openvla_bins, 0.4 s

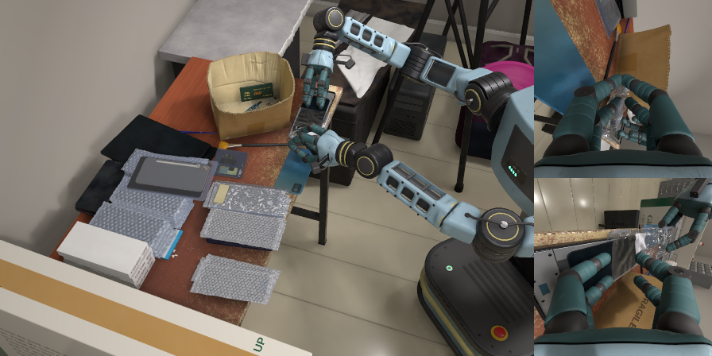R 126 -208 1590, -19 98 -3, -20 -7 -98, 31, tips 19 -24 131, 19 23 131, -19 24 131, -19 -23 131. L 78 -93 1473, -74 -25 62, -20 -81 -56, 0, tips 19 4 132, 19 -7 133, -19 -7 133, -19 10 133. Camera 1127, -5 -65 -76

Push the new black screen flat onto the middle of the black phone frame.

128 127 127 128 128 128 82 128 127 127 128 128 128 128 128 128 128 128 127 122 140 117 128 128 128 0 128 128 128 128 128 128 128 128 128 128 128 128
